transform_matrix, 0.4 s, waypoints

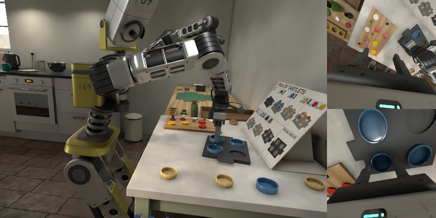R 459 10 34, 0 0 -100, -26 -97 0, 58. L 419 207 312, 0 0 -100, 26 -97 0, 70. Base. Camera 219 -833 362, 0 97 -25, 100 1 5
right matrix: 0.965 -0.262 0.003 0.459 -0.262 -0.965 0.003 0.010 0.002 -0.004 -1.000 0.034; gripper: 0.058
left matrix: 0.966 0.257 -0.001 0.419 0.257 -0.966 -0.003 0.207 -0.001 0.002 -1.000 0.312; gripper: 0.070
base: 0.000 0.000 0.000

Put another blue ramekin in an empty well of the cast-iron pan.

right matrix: 0.965 -0.262 0.004 0.459 -0.262 -0.965 0.005 0.010 0.003 -0.006 -1.000 0.029; gripper: 0.056
left matrix: 0.966 0.258 0.000 0.419 0.258 -0.966 -0.003 0.207 -0.001 0.003 -1.000 0.311
